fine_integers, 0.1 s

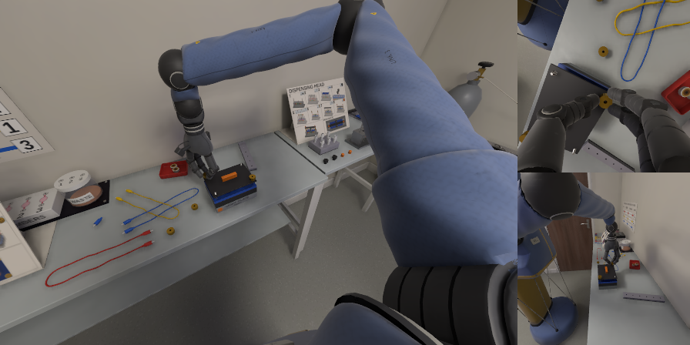R 702 -63 120, 1 0 -100, 86 52 1, 13, tips 0 -18 177, 15 15 178, -15 18 178. Base. Camera 134 -37 593, 69 -29 -66, -39 -92 0
70199,-6266,11967,15383,27308,30,1267,0,-1840,17659,1517,1528,17753,-1517,1826,17820,0,0,0

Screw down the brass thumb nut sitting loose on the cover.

70243,-6184,11893,18897,25042,24,0,0,-1488,17558,1517,1325,17701,-1517,1423,17768,-3,3,-2
